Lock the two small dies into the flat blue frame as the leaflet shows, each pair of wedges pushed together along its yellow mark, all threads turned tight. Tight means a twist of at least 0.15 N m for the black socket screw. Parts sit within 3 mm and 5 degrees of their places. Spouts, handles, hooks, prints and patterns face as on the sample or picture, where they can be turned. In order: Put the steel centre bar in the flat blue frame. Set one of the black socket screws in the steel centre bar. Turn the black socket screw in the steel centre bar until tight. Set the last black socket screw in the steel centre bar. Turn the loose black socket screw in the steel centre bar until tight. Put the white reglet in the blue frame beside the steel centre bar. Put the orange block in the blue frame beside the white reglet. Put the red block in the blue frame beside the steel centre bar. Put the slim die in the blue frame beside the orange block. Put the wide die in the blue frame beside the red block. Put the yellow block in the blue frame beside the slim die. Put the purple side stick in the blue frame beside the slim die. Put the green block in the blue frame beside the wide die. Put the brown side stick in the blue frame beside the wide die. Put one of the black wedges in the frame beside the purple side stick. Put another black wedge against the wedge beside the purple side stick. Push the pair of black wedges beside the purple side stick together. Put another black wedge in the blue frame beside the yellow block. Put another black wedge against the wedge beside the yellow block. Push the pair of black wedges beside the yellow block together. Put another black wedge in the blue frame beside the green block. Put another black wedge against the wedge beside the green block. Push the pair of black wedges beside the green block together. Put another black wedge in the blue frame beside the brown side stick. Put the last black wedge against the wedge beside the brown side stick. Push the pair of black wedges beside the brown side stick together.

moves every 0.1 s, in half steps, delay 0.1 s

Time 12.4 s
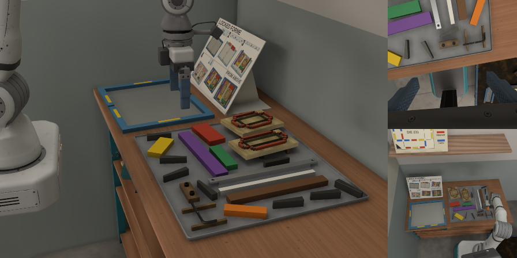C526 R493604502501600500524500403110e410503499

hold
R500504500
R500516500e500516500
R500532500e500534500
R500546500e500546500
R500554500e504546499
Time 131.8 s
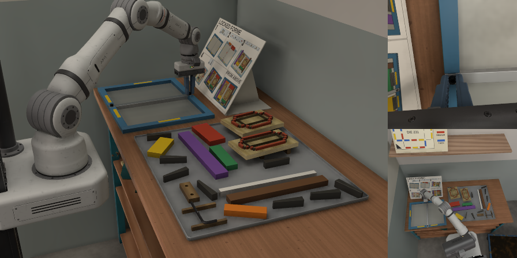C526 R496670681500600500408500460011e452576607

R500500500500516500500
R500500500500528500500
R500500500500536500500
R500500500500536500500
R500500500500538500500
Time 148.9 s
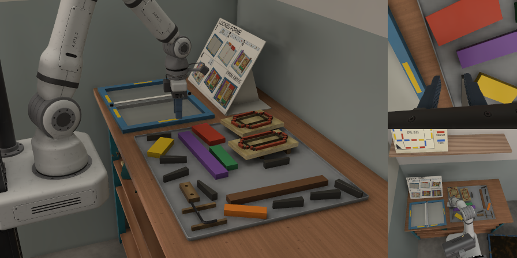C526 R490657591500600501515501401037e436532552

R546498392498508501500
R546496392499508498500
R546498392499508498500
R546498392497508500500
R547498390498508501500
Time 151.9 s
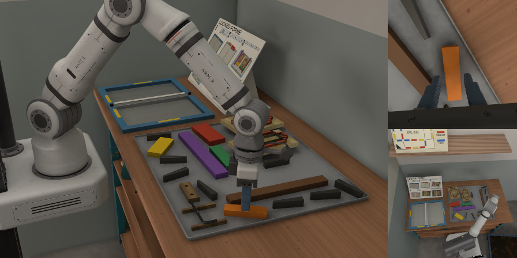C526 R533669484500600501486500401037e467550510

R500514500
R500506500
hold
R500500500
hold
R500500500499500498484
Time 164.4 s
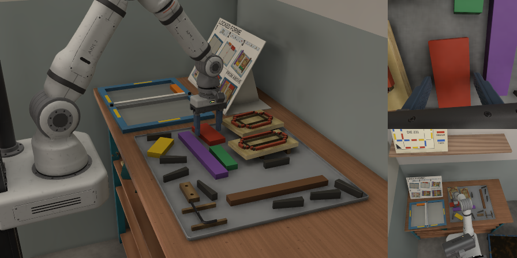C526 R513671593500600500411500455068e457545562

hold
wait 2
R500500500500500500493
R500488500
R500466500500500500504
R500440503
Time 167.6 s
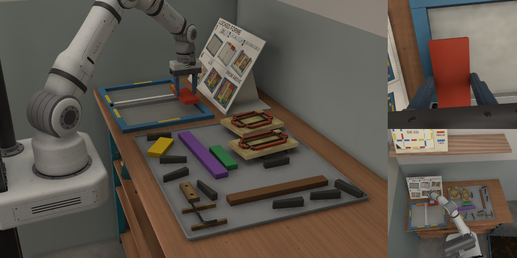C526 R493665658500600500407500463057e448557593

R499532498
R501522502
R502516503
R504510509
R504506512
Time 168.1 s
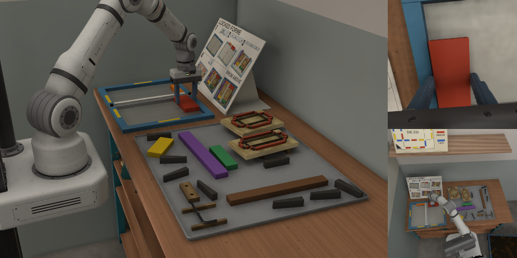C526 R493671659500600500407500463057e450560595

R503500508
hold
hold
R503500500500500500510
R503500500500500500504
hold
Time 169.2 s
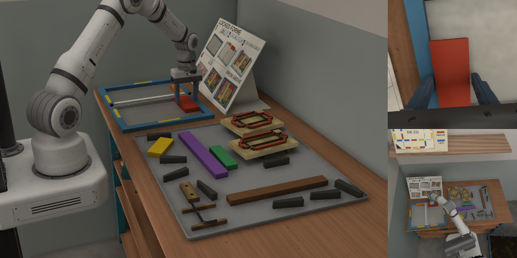C526 R494669660500600500407500463061e450560595

R500462500
R500472500
hold
hold
hold
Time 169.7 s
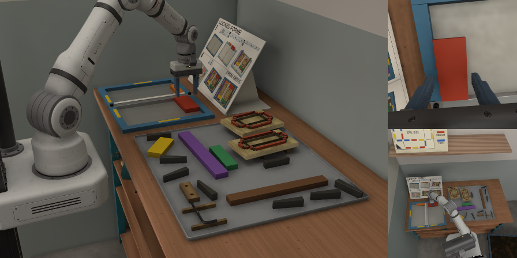C526 R493663660500600500407500463061e449558593

R502478496500488500479
R507456490500476500500
R521446471500466500500
R533456447500460500500
R550472425501458502500
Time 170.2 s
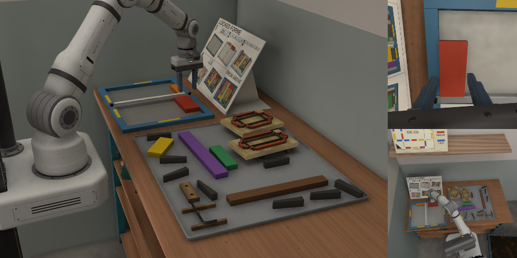C526 R496656656500600500415500447040e448553588

R559484410501458502500
R562492404500460500500
R562494404500458500500
R561494406500458500500
R562496407500458500500
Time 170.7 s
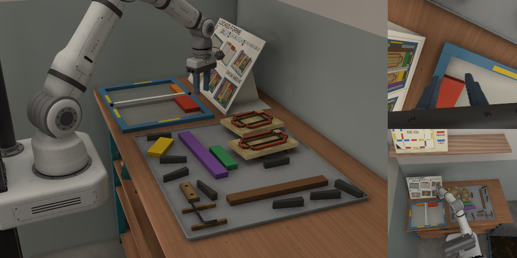C526 R511652633500600500439500420040e453548576

R562496407500458500500
R562496407500458500500
R561496406499458498500
R561496406499458498500
R561496406500456500500
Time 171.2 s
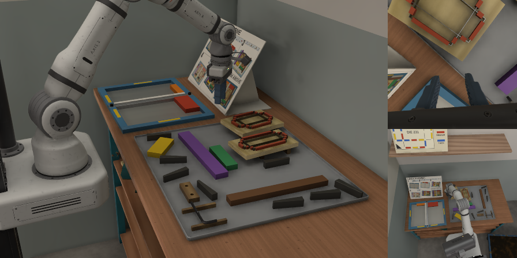C526 R526651610500600500472500404040e459547565

R563496406500456500500
R562496407500458500500
R562494407500458500500
R562496404500460500500
R564498403499462498500
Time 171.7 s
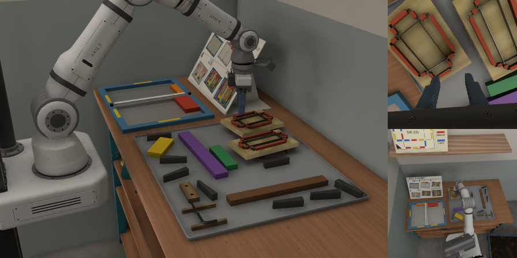C526 R542650586499600501509501400040e466548555

R560506408499464498500
R551512420500462500500
R535522446500462500500
R519526472499468498500
R507518490499480498500
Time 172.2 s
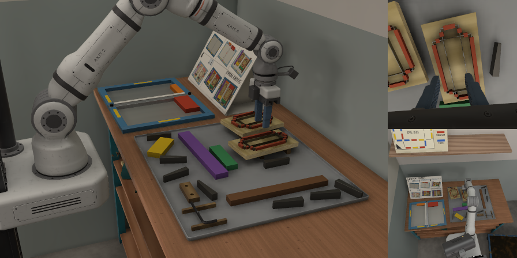C526 R554653567500600501540501408040e474553548

hold
hold
hold
hold
hold
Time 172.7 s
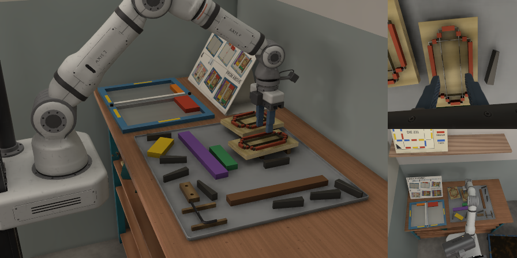C526 R555655566500600500545500411040e474553548

R498516501
R498532501
R500542500
R499538498
R499532498
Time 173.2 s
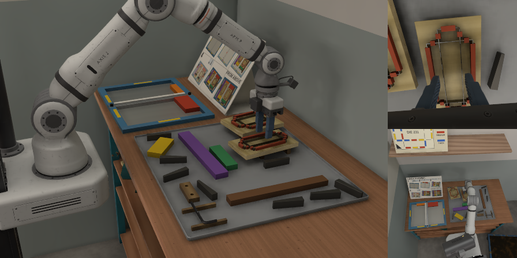C526 R555662566500600500545500411040e477556549

R499524498
R500514500
hold
hold
hold
R500500500500500500489
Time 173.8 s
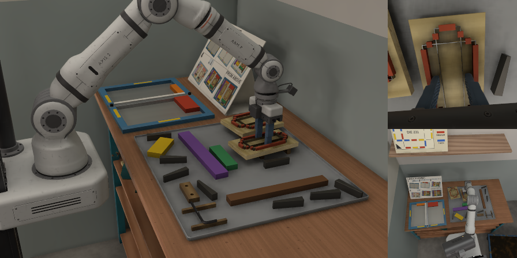C526 R554665566500600500545500411040e478557549

hold
hold
hold
R500486500
R500460500500500500492
R489442515
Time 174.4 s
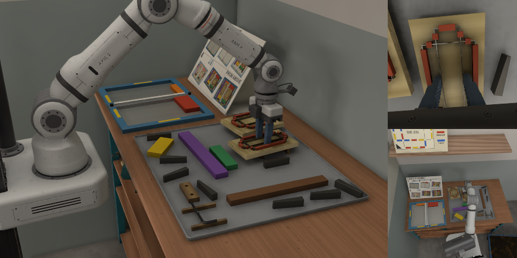C526 R554664566500600500545500411034e477556549

R466440541500502500500
R444460569
R431480586
R424494590500502500500
R422498594
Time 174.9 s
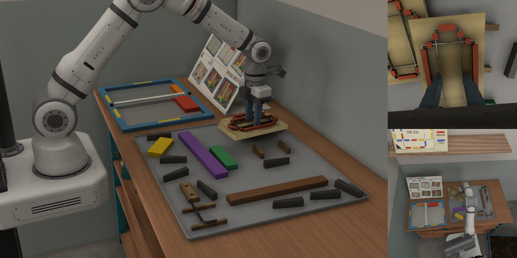C526 R543655580500600500544500410034e466549555

R422496594
R424496593
R424498593500502500500
R422498594
R422498594500502500500
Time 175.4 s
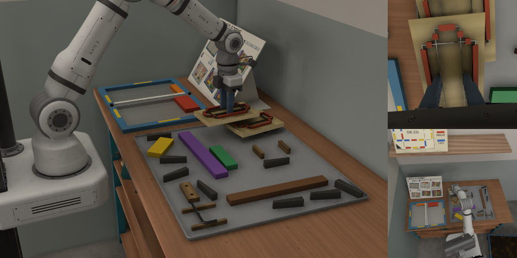C526 R524654604500600500542499409034e456545565

R424498593
R424498593501502502500
R424498593
R424498593500502500500
R424498593500502500500
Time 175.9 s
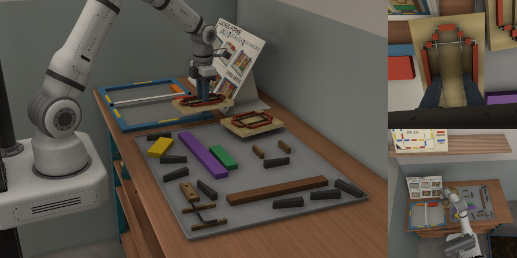C526 R505654628500600500541500409034e448545575

R422498594
R424498593
R424498593502502499500
R424498593
R422498594501502502500
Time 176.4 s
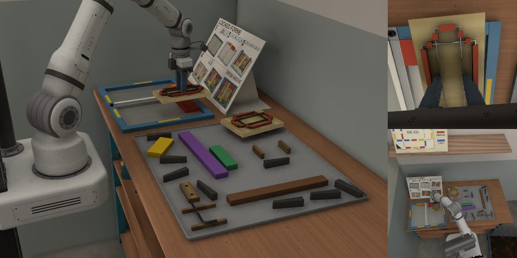C526 R485655652501600500540500408034e441548586

R424498593501502502500
R425498595
R424500593500502500500
R425506592
R429518587500502500500
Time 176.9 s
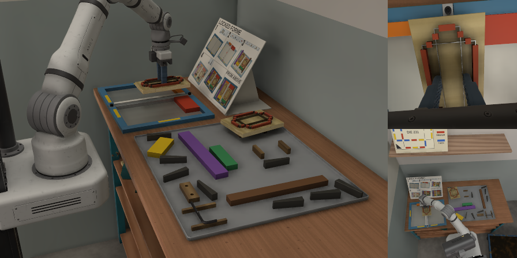C526 R468654673500600500538500408034e435554597

R442530568
R464540543
R486534518
R498518504
hold
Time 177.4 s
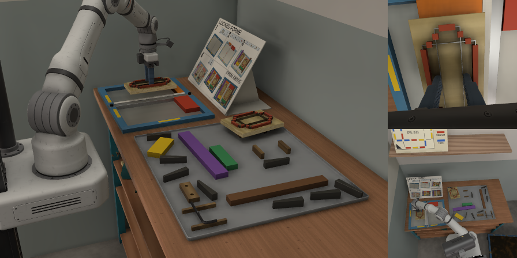C526 R456663688500600500537500407034e431564608

R500498497
hold
hold
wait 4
R499506498500502500500
R498518497
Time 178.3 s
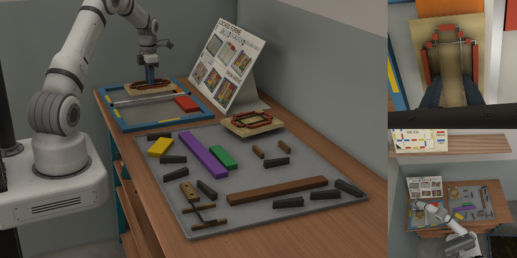C526 R456663688500600500537500407034e431564608

R498526497
R499526498
R502520499
R503516498
R509510496
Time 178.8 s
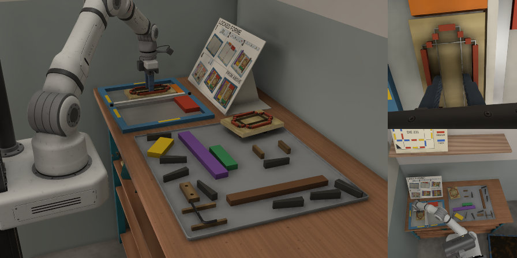C526 R456669687500600500537500407034e431566609

R511504495
hold
hold
hold
R502500499502502499510
R502500499502502499504
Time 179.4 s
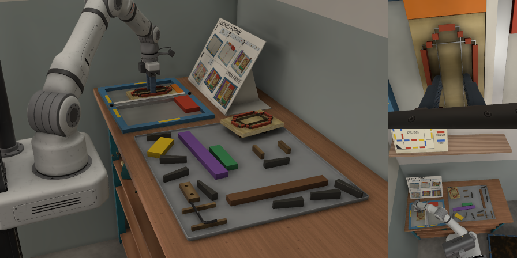C526 R457670687500600500537500407034e432566609

R500498500
R497496500
R496490501
R497482500
R500472500
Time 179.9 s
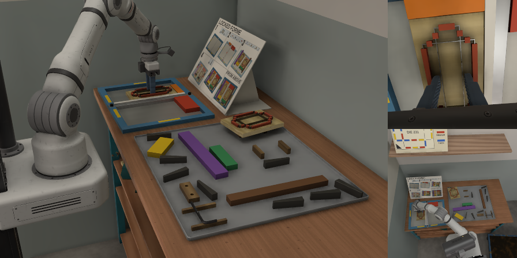C526 R457669687500600501536501407038e432565609

R500464500
R500466500
R500480500
hold
hold
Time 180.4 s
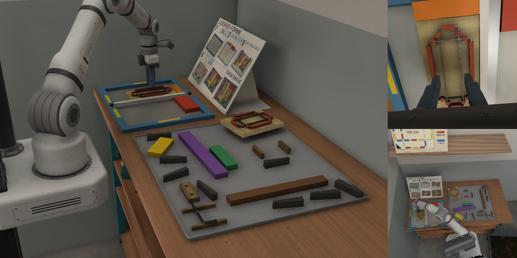C526 R457663687500600501536501407038e431563607

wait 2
R512484489500498500522
R527470476500496500500
R553466453
R573476436498496501500
R586484427
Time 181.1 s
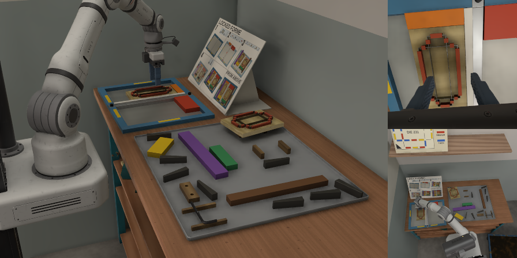C526 R466657679500600501538501408060e435558601

R588488423500496500500
R587492422
R588490420500496500500
R589492422
R588490423499496498500
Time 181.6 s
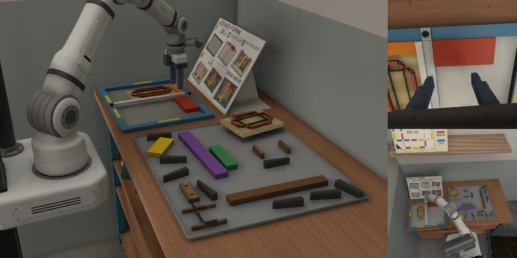C526 R486655661500600501541501409060e442553592

R588492423499496498500
R588490423499496498500
R588492423498496501500
R587492422498496501500
R588492423500496500500
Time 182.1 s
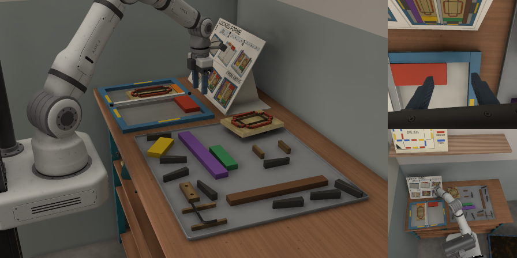C526 R511653640499600500544500410060e454551580

R588490423
R588490423499496498500
R588492423499496498500
R588492423500496500500
R588494423
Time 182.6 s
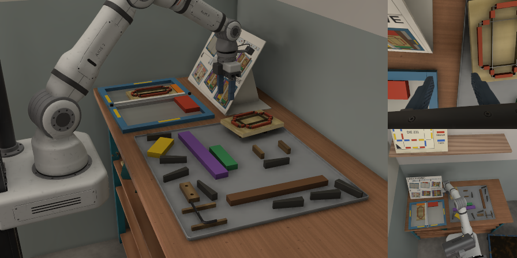C526 R533651620500600500547500412060e464553572

R586498424500496500500
R581506431
R559518448499496498500
R535526470
R514520488
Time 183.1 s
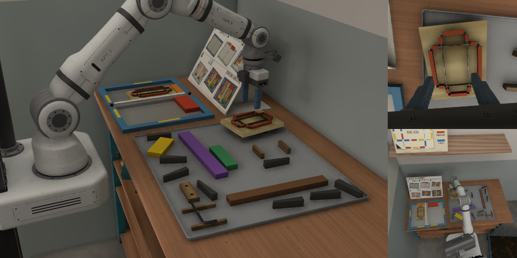C526 R549653606500600500550500413060e472558567

hold
hold
R498500501
hold
hold
hold
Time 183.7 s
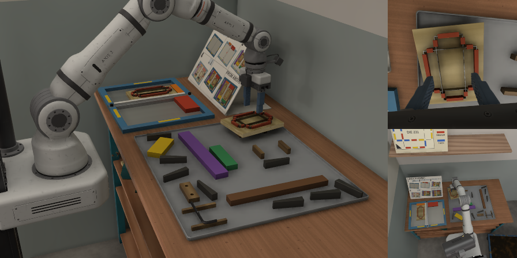C526 R550655605500600500550500413060e474559566

R498500501
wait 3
R500516500
R499532498
R499542498
R500536500500498500500
R498530501
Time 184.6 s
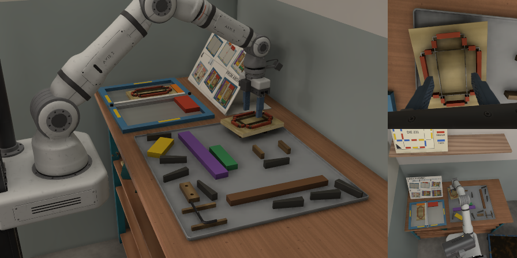C526 R550661605500600500550500413060e476562567

R500526500
R500516500
hold
hold
hold
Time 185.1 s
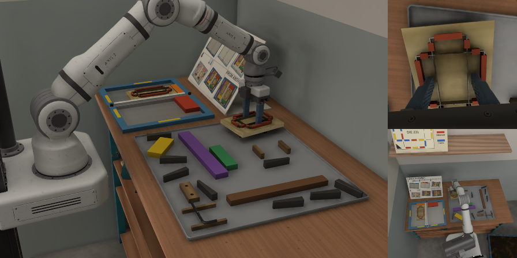C526 R550665605500600500550500414060e477563568

R500498500500500500485
hold
hold
hold
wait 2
R497486500500502500492
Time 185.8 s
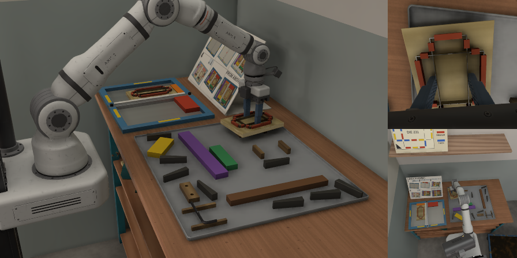C526 R550665605500600500550500414051e477563568

R493464500
R471444508500504500500
R436440516500504500500
R405456525500504500500
R390476529500504500500
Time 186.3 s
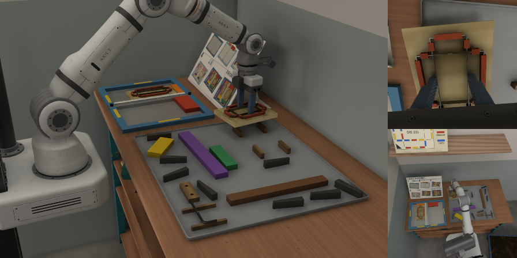C526 R539655608500600500548500412050e467554567

R386492529500504500500
R385496532500504500500
R385496538500504500500
R388496543501504502500
R391498547501504502500
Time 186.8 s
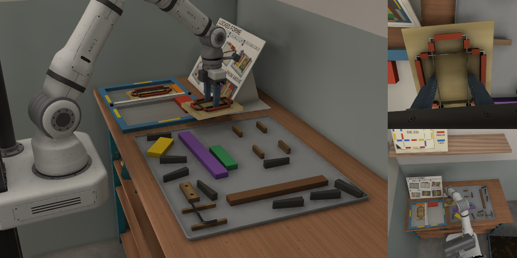C526 R511654617500600500545500411050e451543568

R393496553498504501500
R396496561498504501500
R400498566500506500500
R404500568
R406500571501504502500
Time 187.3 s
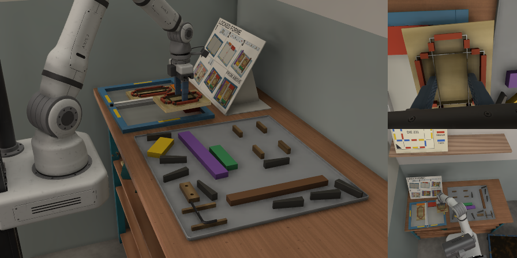C526 R487654631500600500541500409050e441541572

R410504574501504502500
R413516571500504500500
R432528556500504500500
R458540534
R485534513501502502500
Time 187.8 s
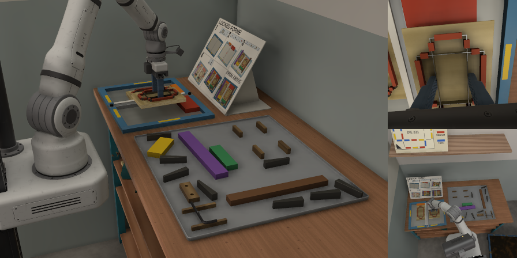C526 R466660647500600500538500407050e433543583

R497518502
R500502500500502500500
hold
hold
R502508499
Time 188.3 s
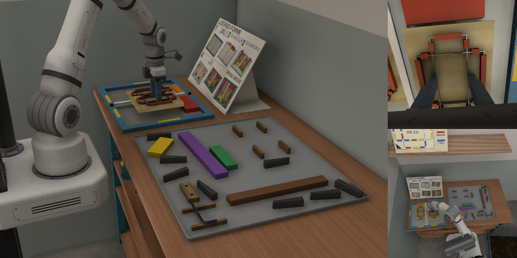C526 R466663648500600500537500407050e434545584

R502518499
R502526499
R500524500
R501520502
R501516504
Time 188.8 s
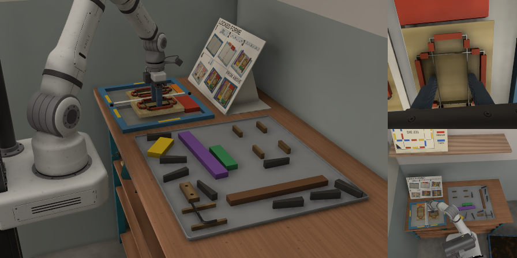C526 R466669648500600500537500407050e435547587

R504510509
R505504511
hold
hold
hold
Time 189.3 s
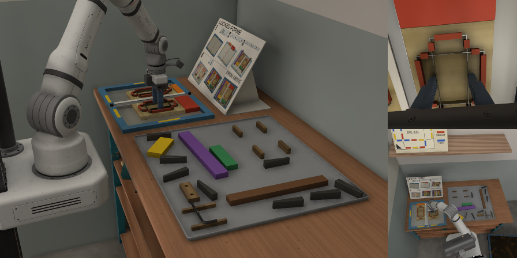C526 R467670649500600499537500407050e436549589

R498498501500500500510
R498498501500500500504
hold
R500498497
R500492497
R500484497
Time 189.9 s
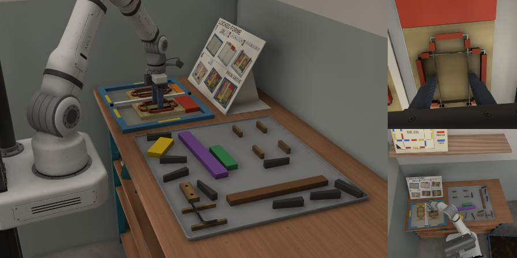C526 R467670650500600500537500407054e436548589

R499472498
R500462500
R500466500
R500482500
hold
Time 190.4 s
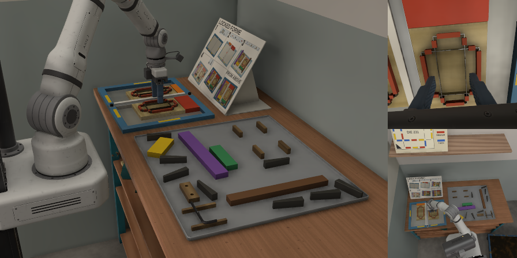C526 R467663649500600500537500407054e434546586

hold
hold
R501484487500490500504
R502470469500480500500
R506468439502474499500
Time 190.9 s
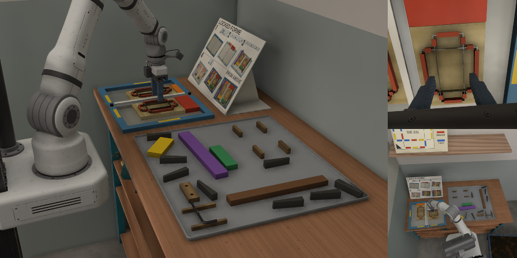C526 R467660647500600499543500410058e433543583

R508480414500474500500
R512490399500472500500
R510492393500472500500
R511494391500472500500
R511494391500472500500
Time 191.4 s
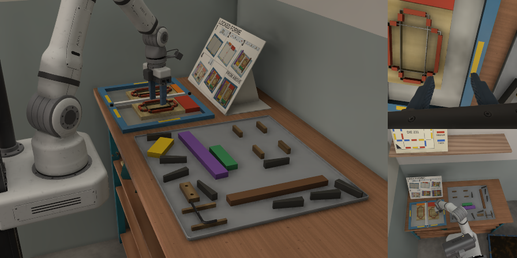C526 R469657625500600500561500421058e431536570

R513496393498470501500
R510496393498470501500
R510494393500470500500
R510494393500470500500
R513496393499472498500
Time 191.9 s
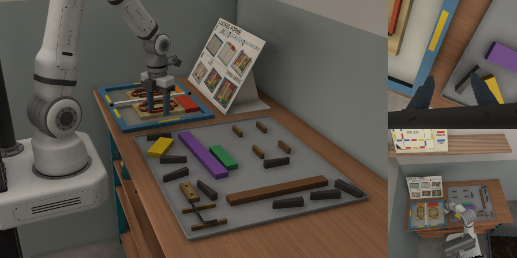C526 R472656595500600501581501441058e426530551

R513498393497476500500
R512504399498476501500
R510510407500474500500
R507520434499472498500
R504526460499474498500
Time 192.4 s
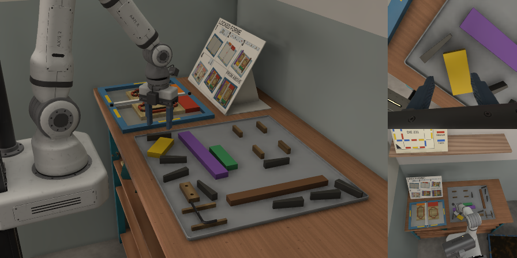C526 R475658572500600501592500461058e422528542

R504522485
R504510495500494500500
R500500500
hold
hold
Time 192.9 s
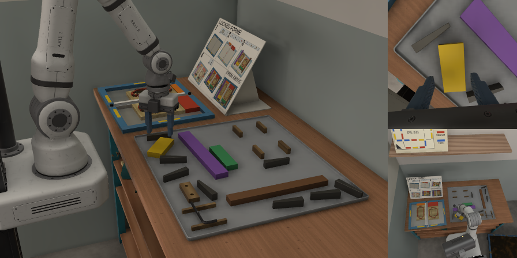C526 R475660570500600501595500468058e425528542

hold
R502516499
R502532499
R502542499498500501500
R500536500
